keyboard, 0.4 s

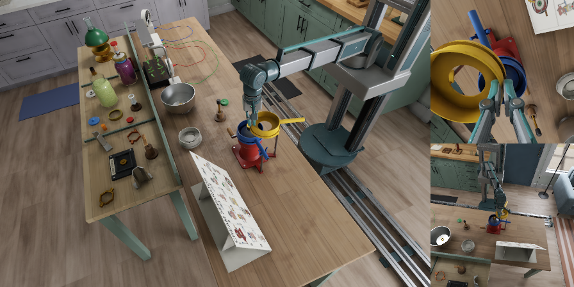R 80 777 743, 0 100 -1, -100 0 -3, 4. Camera 1071, -7 77 63, 100 9 0

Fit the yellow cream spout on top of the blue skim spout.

> a40 f15 w50 e14 x4
